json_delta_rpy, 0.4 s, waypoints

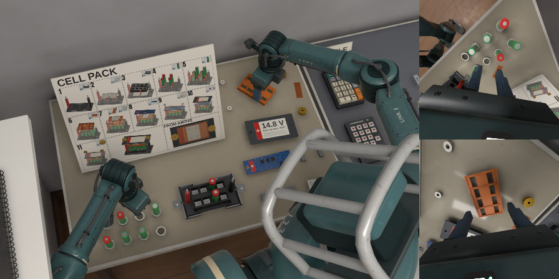R 591 -220 840, 0 0 -100, 46 -89 0, 78. L 402 287 910, -1 0 -100, 89 46 -1, 30. Base. Camera -48 318 2144, 38 -21 -90, -46 -89 2

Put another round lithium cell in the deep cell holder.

{"right": {"position": {"x": 0.0, "y": 0.0, "z": 0.2}}, "left": {"position": {"x": 7.7, "y": 32.8, "z": -16.7}, "rotation": {"roll": 0.3, "pitch": 0.1, "yaw": 5.8}}, "base": {"forward": -0.2, "left": 0.0, "turn_left": 0.0}}
